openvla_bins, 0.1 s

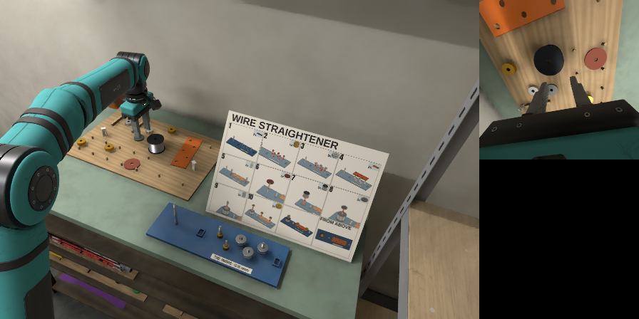R -324 -99 1098, -6 75 66, -37 60 -71, 42. Camera 763, 7 -74 -67

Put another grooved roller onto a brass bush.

118 118 140 128 128 128 97
